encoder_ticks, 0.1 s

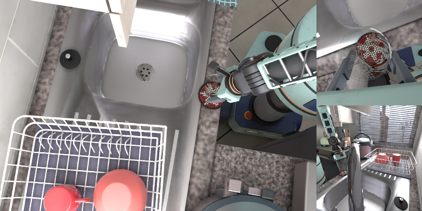R joints 37 31 -26 138 -10 -1 51, 191 -388 58, -6 -33 -94, -98 17 0, 58. Torso joints 243. Camera 489 -505 988, -23 -4 -97, -17 98 0
2471,2397,1749,3614,1936,2038,2634,58,243

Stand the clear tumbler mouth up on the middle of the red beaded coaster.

2266,2480,1577,3663,2010,1901,2661,48,243
